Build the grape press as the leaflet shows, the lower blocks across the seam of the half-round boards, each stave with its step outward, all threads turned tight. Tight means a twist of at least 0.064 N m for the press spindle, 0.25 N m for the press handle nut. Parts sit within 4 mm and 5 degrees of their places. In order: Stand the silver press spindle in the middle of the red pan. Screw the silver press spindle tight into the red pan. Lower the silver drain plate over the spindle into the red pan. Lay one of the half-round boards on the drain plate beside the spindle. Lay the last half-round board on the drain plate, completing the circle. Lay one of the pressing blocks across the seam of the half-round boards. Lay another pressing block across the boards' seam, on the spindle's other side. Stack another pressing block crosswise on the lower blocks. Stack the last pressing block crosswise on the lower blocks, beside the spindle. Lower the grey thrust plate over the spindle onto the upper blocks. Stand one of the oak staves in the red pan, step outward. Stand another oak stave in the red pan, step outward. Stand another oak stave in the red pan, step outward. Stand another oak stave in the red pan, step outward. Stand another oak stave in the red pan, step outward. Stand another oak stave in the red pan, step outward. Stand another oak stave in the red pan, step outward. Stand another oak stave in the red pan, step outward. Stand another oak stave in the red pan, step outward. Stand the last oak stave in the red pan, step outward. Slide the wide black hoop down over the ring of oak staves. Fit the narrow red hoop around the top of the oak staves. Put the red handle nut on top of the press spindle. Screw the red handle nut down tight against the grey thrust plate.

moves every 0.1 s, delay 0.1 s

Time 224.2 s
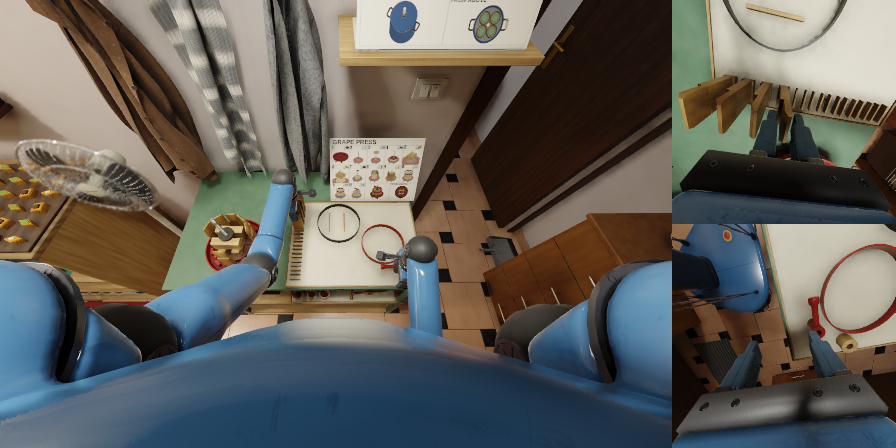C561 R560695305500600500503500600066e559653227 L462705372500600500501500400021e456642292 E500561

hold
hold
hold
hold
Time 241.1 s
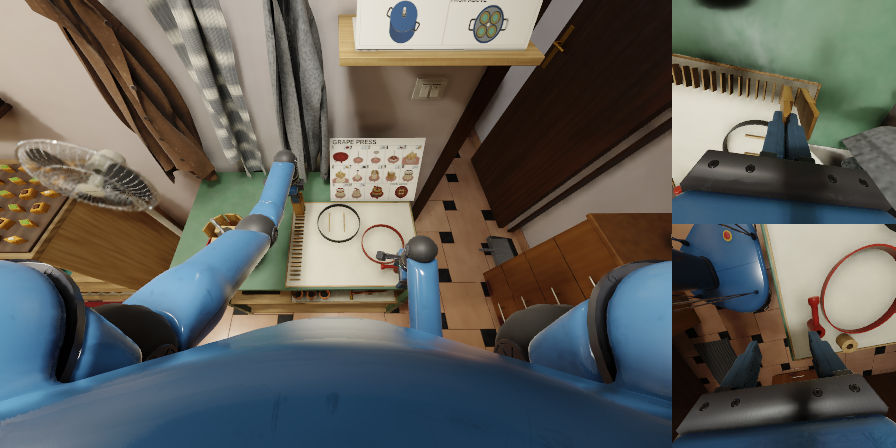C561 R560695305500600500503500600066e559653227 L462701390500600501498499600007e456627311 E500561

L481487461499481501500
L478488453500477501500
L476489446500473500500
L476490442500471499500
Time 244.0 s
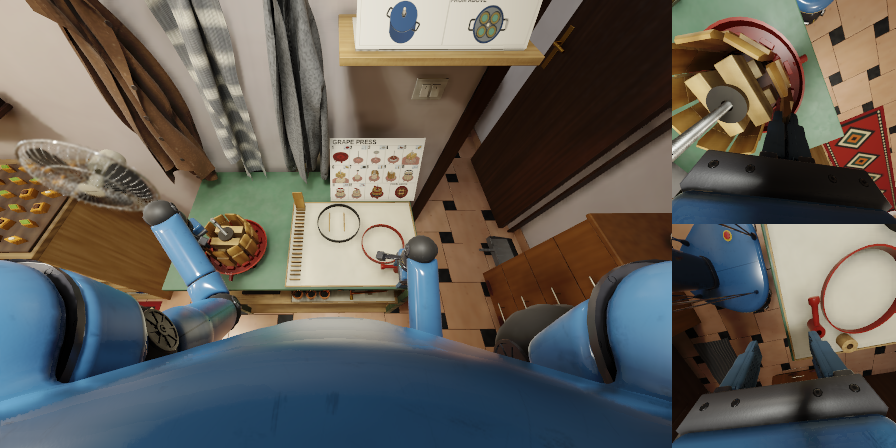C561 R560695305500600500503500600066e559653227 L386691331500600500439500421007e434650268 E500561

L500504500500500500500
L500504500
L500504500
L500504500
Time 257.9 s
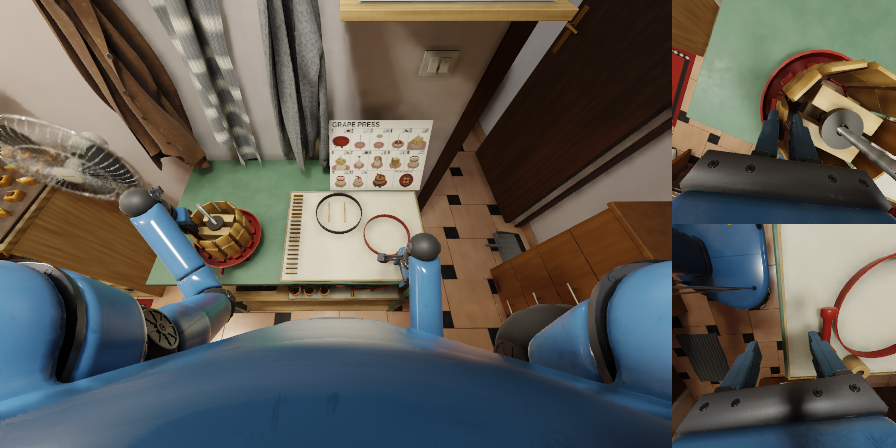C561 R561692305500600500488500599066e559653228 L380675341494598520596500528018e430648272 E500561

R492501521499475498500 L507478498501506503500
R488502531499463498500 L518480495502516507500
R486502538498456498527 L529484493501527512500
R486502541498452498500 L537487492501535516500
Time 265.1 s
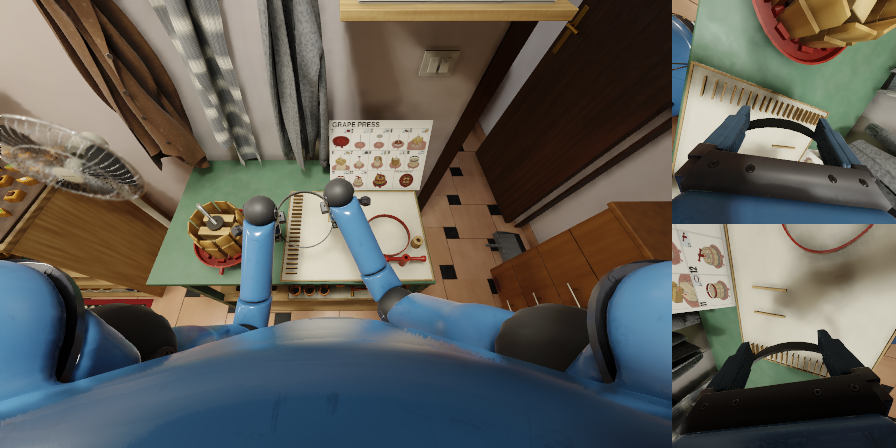C561 R502669354494593536524536410090e543649271 L452669341488593535476463590089e452655251 E500561

R484490490 L500491494
L505496500502501498500
hold
hold
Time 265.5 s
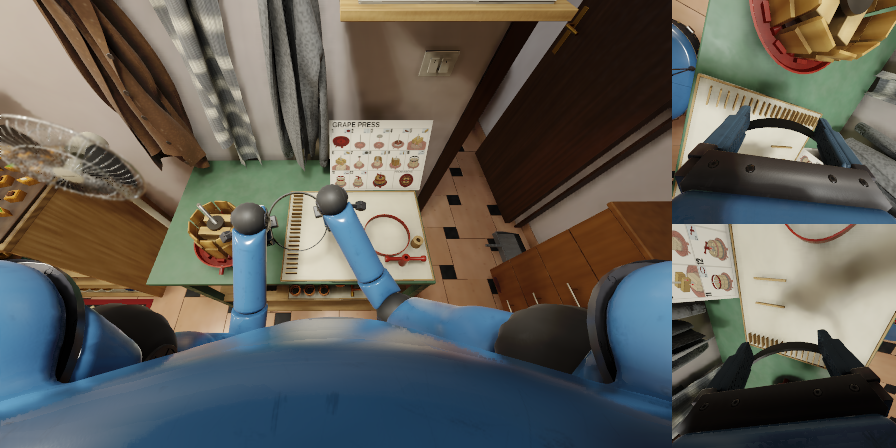C561 R499666350493592539523540411090e543650269 L449666337487591538476459588089e452655247 E500561

hold
hold
hold
R492494497e500496500 L507494502e500496500
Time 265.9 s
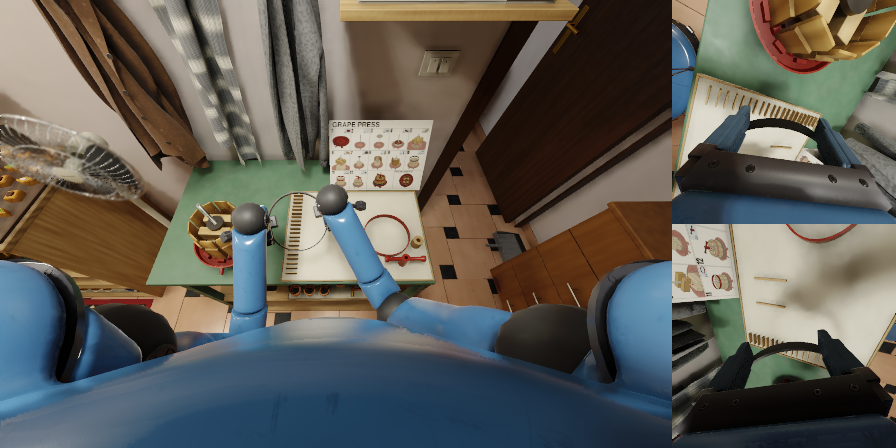C561 R499666350493592539523540411090e543650269 L449666337487591538476459588089e452655247 E500561

R492488497e500490500 L507488502e500490500
R492482498e500484500 L507482502e500484500
R492477497e499480501 L507477502e500481502
R492473497e498479502 L507472501e500480504
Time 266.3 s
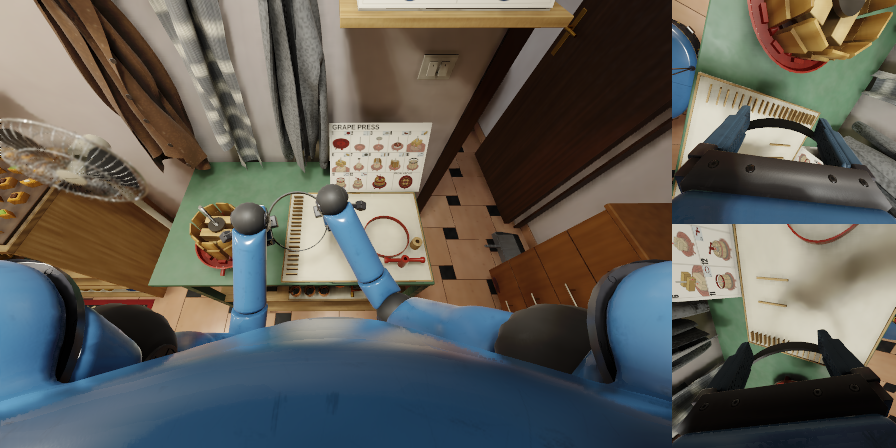C561 R499665350493592539523540411090e543649269 L449666337487591539476459588089e452654247 E500561

R492475497e498479501 L507474502e500480503
R492477498e499480501 L507477502e500480502
R492479498e500480500 L507479502e500480500
R492478498e499480500 L507478502e500480501
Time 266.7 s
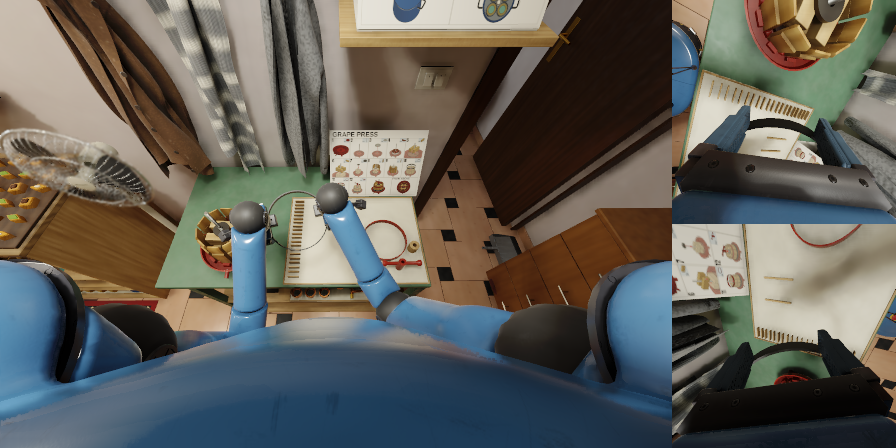C561 R499664350493592539523540411090e542650270 L449664337487591538476459588089e452655248 E500561

R492479497e500480500 L507479502e500480500
R492478497e499480500 L507478502e500480501
R492478497e499480500 L507479502e500480500
R492479498e500480500 L507479502e500480500
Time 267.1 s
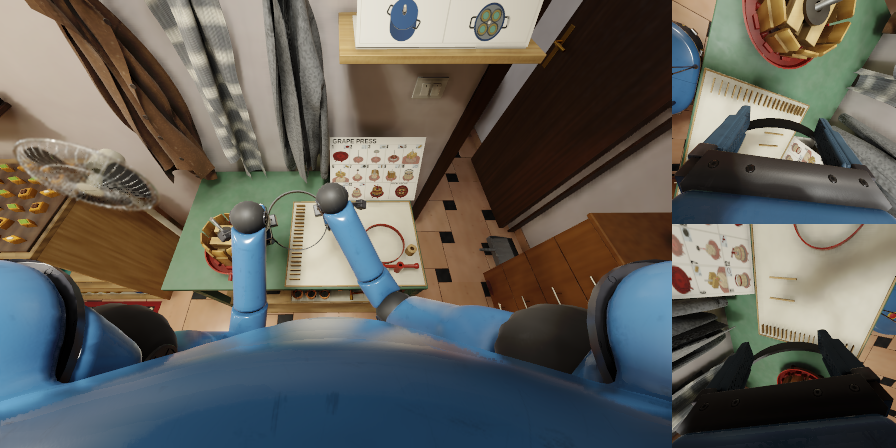C561 R499664350493592539523540411090e542650270 L449664337487591538476459588089e452655248 E500561

R492479498e500480500 L507479502e500480500
R492478498e499480500 L507478502e500480501
R492480497e500480499 L507481502e500480499
R492486497e501482497 L507486502e500481496
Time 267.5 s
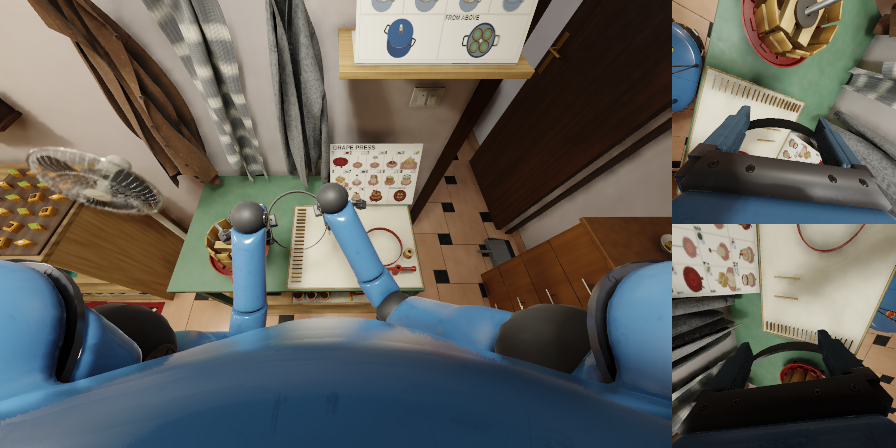C561 R499664350493592539523540411090e542650270 L449664337487591538476459588089e452655248 E500561

L507493502
R492498497
hold
hold
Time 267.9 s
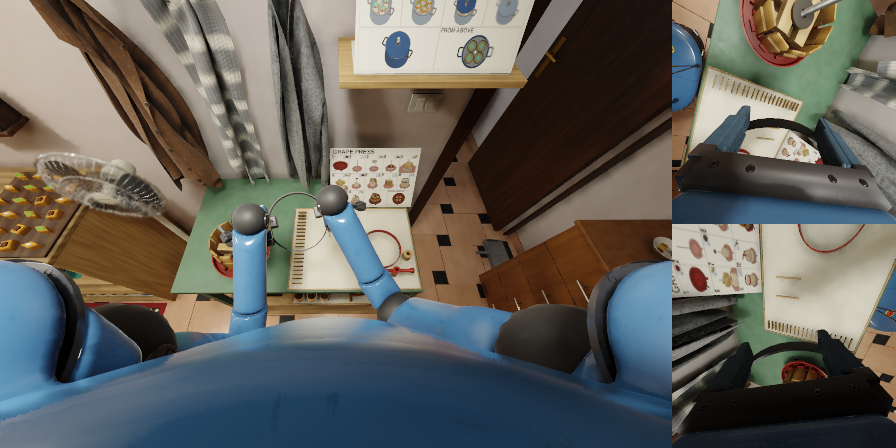C561 R499666350493592539523540411090e543650269 L449666337487591538476459588089e452655247 E500561

hold
hold
hold
B500504500
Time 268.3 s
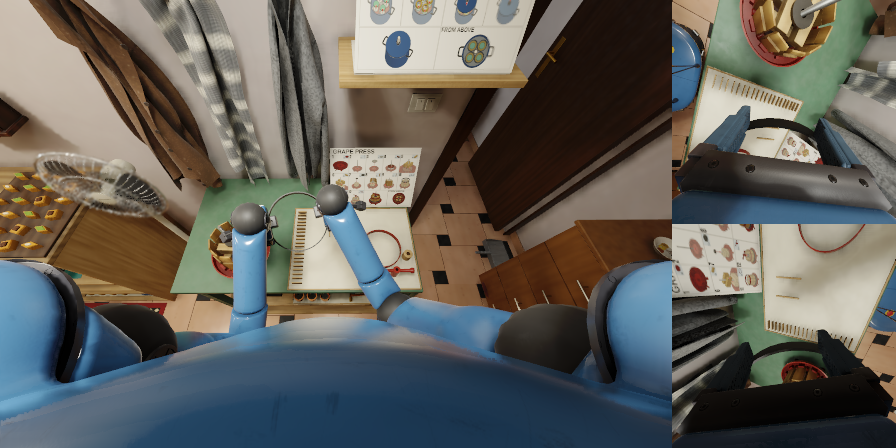C561 R499666350493592539523540411090e543650269 L449666337487591538476459588089e452655246 E500561

B500511500
B501520500
L503499502501502497500 B501529500
B501537500
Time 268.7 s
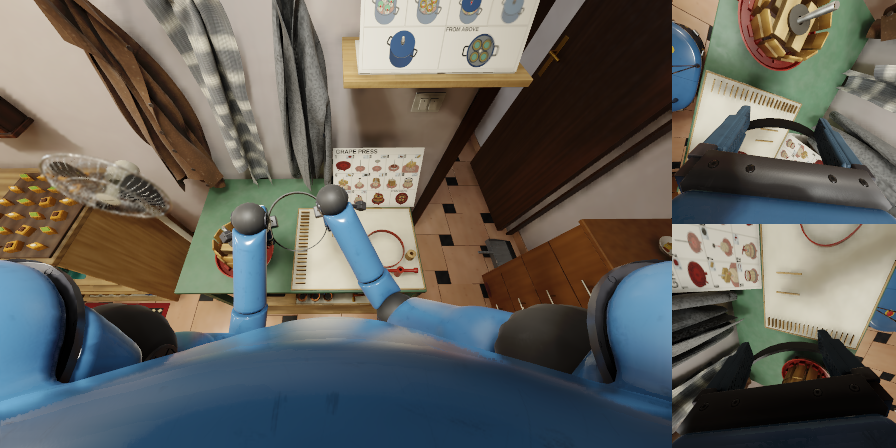C561 R498665350492592539523540411090e542650269 L448665337486591539476459588089e451655247 E500561

L502499502 B501543500
B502548500
R491498497500498503500 B502552500
R492498498 B502554499
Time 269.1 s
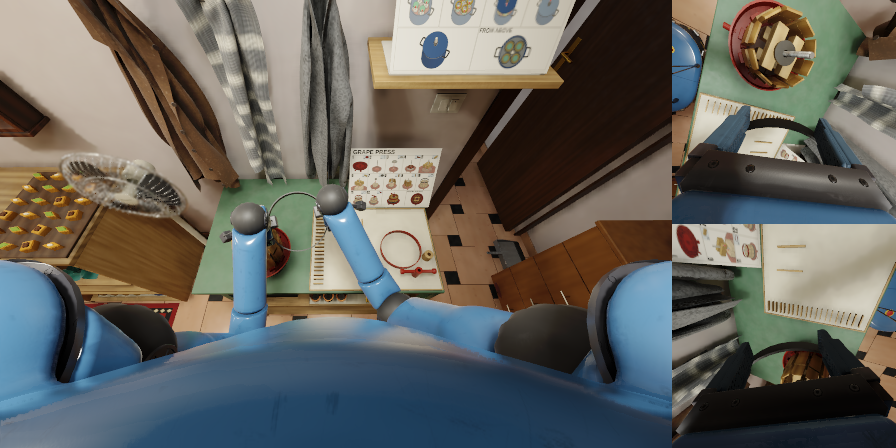C561 R499666350493592539523540411090e546650269 L449666337487591538476459588089e455655247 E500561

B502554499
B502554500
B501551500
B501548500
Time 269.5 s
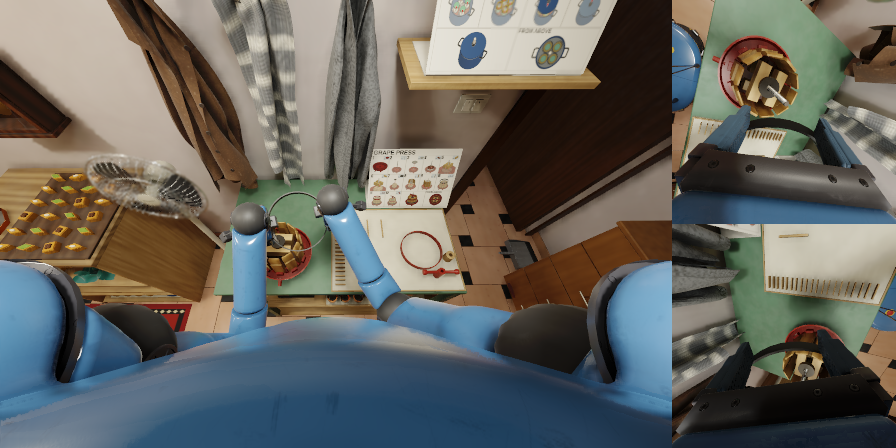C561 R499666350492592539523540411090e546650269 L449666337487591539476459588089e455655246 E500561

B502543500
B502537500
B501529500
B500521500
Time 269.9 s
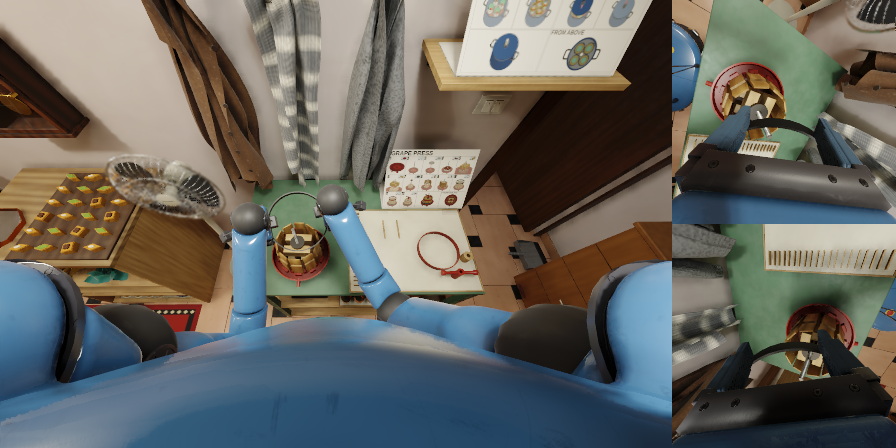C561 R499666350493592539523540411090e546650269 L449666337487591539476459588089e454655247 E500561

B500512500
hold
hold
hold
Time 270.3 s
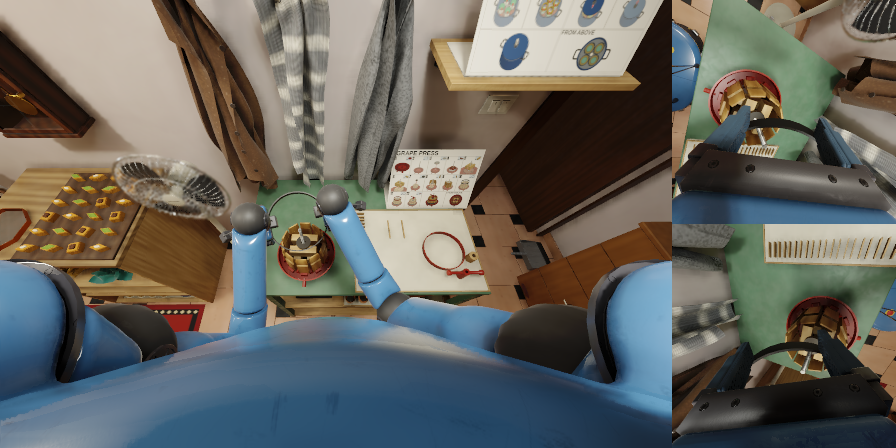C561 R499666350493592539523540411090e544650269 L449666337487591539476459588089e453655247 E500561

hold
hold
hold
hold
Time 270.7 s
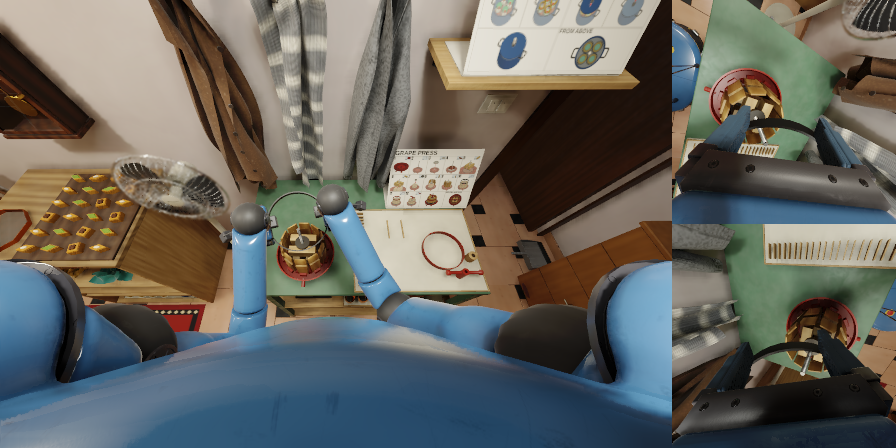C561 R499666350492592539523540411090e543650269 L449666337487591539476459588089e451655247 E500561

hold
hold
hold
hold
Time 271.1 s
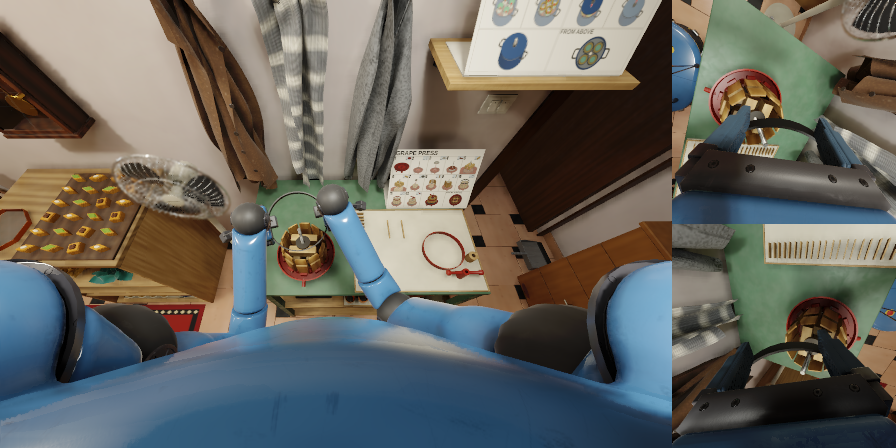C561 R499666350492592539523540411090e543650269 L449666337487591539476459588089e451655247 E500561

hold
R488504496499498502500 L503505501500502497500
R485511495497499501500 L501513500498502496500
R487518496493499500500 L502519501495502495500
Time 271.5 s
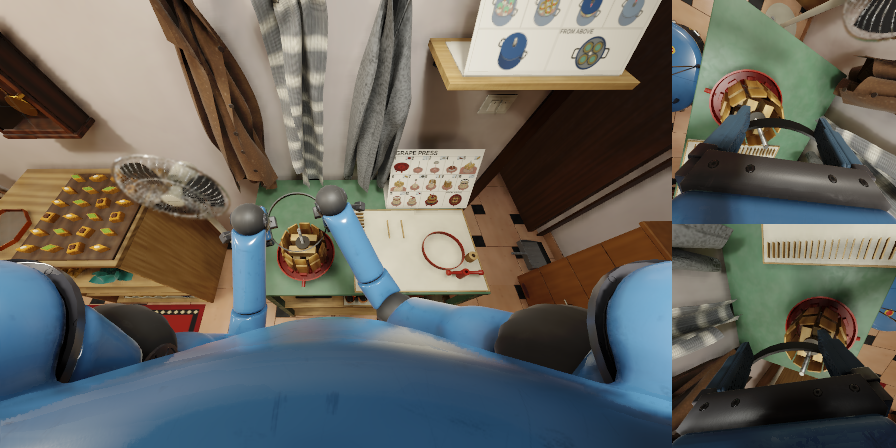C561 R498667350493592538523539411090e543650269 L448668337487592537476461589089e452655246 E500561

R490523498490498500500 L505524503492502494500
R492526500489498500500 L507526504490501494500
R492527500489499500500 L508527504490501495500
R492526499489499500500 L507527504490501495500
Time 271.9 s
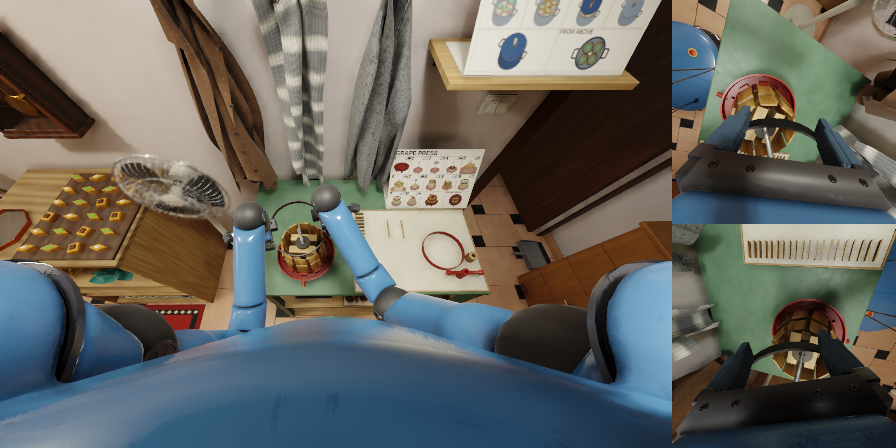C561 R497678350497597525525525406090e541649272 L447679337492597524475475593089e452655249 E500561

R491525498489499501500 L507526503490501494500
R491526498489499501500 L506526503491501494500
R491526499489499500500 L507527503491500494500
R491527499491499500500 L507527503492500495500
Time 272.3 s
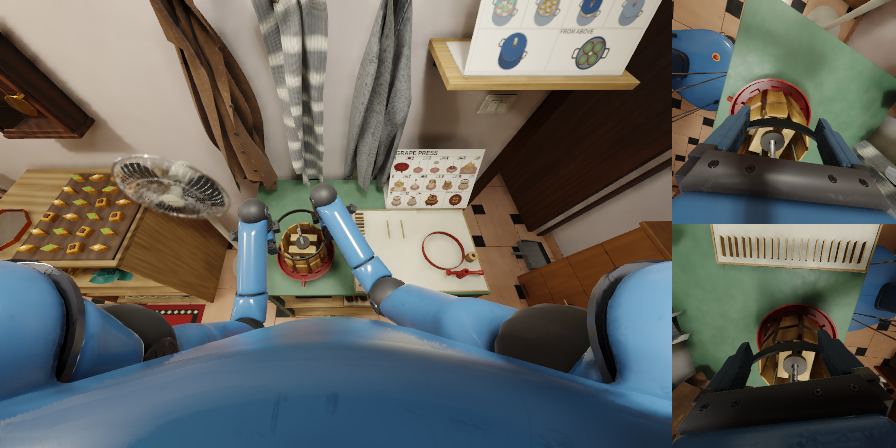C561 R497691350501600509525508403090e539646278 L447692337496600508474491596089e451654255 E500561

R491527499493499501500 L507527503495500496500
R492526498 L507526503498500496500
R492524497 L507524502
R492521496 L507521501
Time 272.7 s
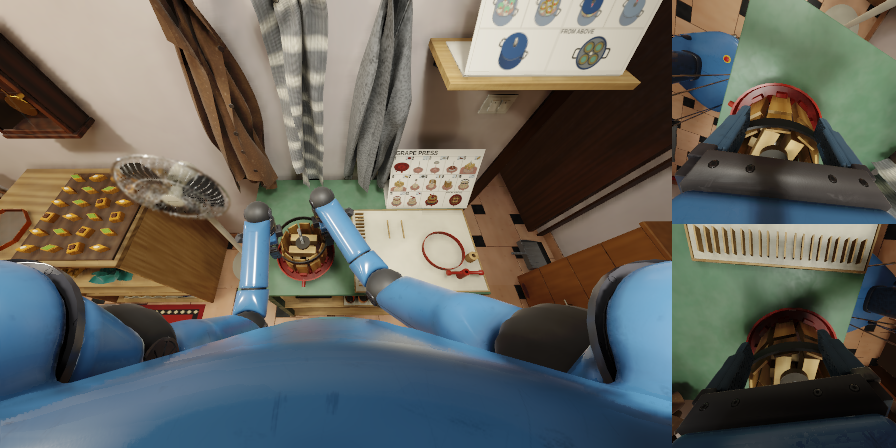C561 R497704351504600500525499403090e537644282 L447705337499600500474500597089e451654258 E500561

R492517497 L507517502
R491510498 L507510502
R491502498
hold
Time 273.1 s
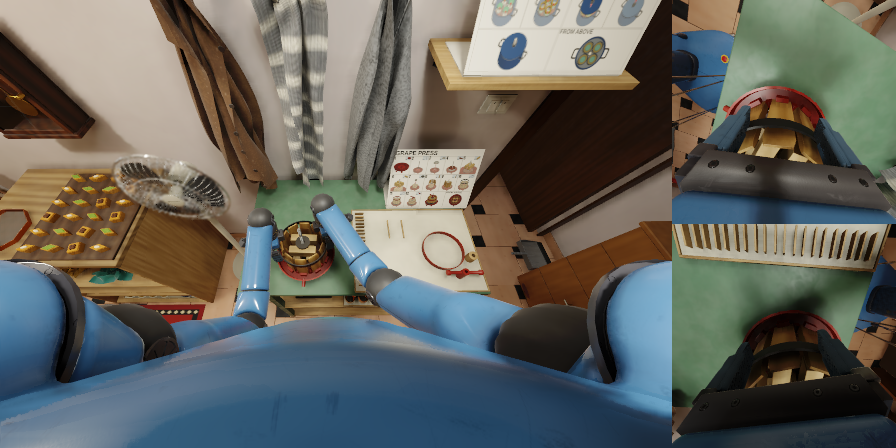C561 R497711351504600501525500403090e536643283 L447711338499600500474500596089e451654258 E500561

hold
R492501497 L508500503501500498500
R492504497499499504500 L509502503
R491505497 L509503503501500498500
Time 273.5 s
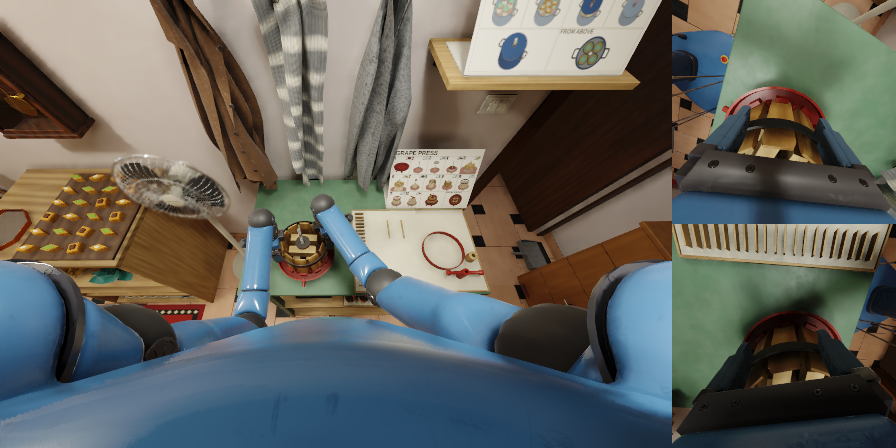C561 R497711351504600501525500403090e536643283 L447712337498600500474500596089e451654257 E500561

R490506497500499504500 L509505504
R490510497 L509510504
R490514497 L509513503
R489515497 L509515503
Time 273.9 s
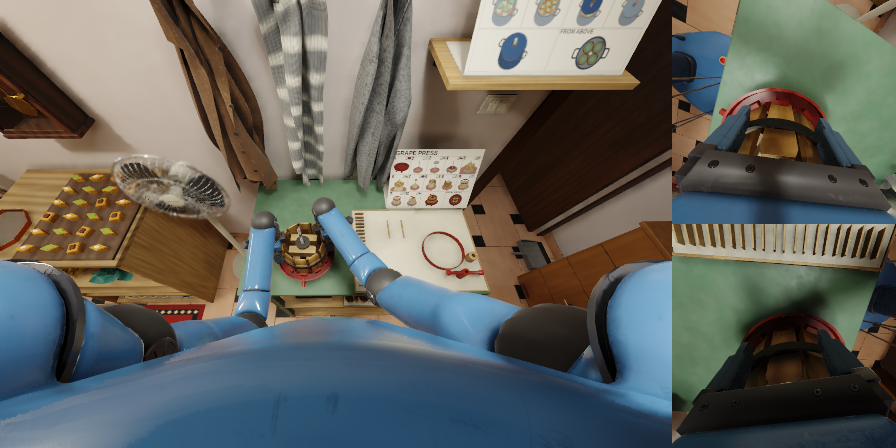C561 R497715351503600501525500403090e536643283 L447716337497600500474499597089e451654257 E500561

R489515498499499504500 L508515504
R489511498499499507500 L509511504502500493500
R490506498498499511500 L509507504504500490500
R490504498497499513500 L509504503504500488500
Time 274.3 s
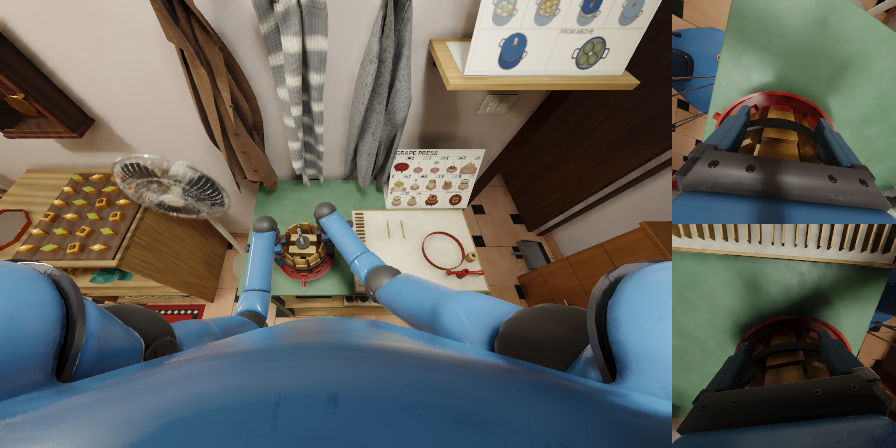C561 R497723350500600500525500403090e536642284 L447723337501600500474500597089e451654258 E500561

R490504497497499514500 L509503503504500487500
R490504497497500514500 L509504503505500486500
R489505497497500514500 L509505503504500486500
R489505498497500514500 L509505504504500486500
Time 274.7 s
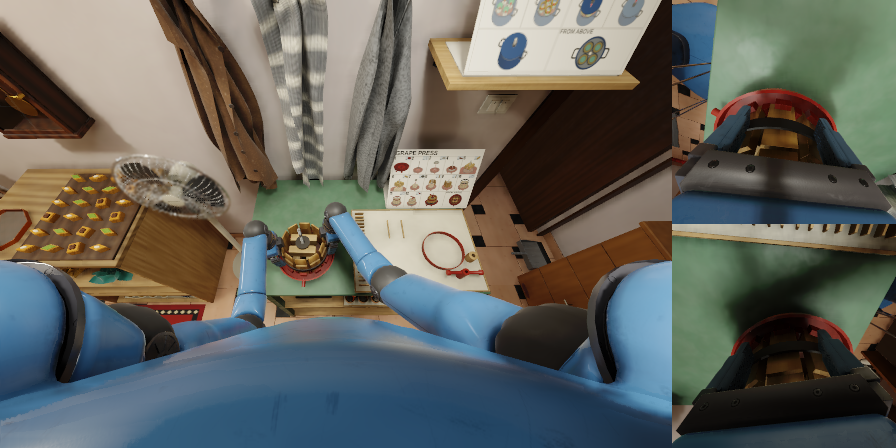C561 R497725351484599496525500403090e539643284 L447726338516599505474499597089e450654257 E500561

R489504498497499514500 L509505504504500486500
R489504497497499514500 L509505503504500487500
R490505497497500513500 L509505503504500487500
R490506497498500510500 L509506503503500490500
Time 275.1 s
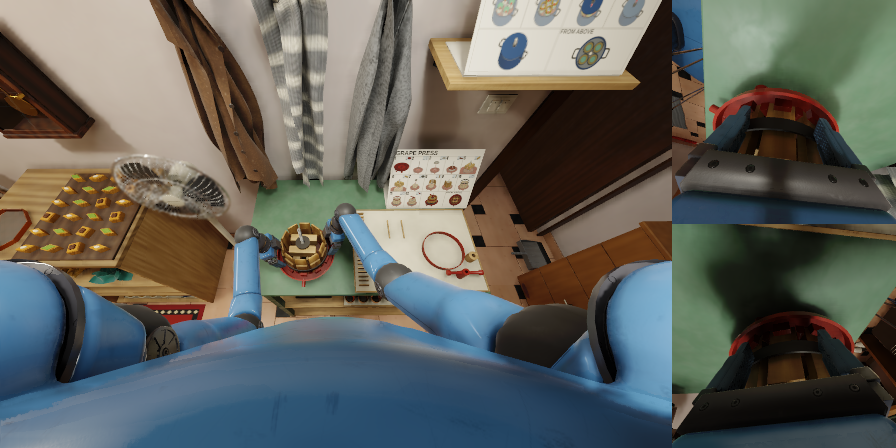C561 R497728351469595492525500403090e542643286 L447729338530595509474499597089e449654257 E500561

R490507497 L509507502502500494500
R490508496499499504500 L509508502
R490507497 L509508502501500496500
R490504497 L509504502
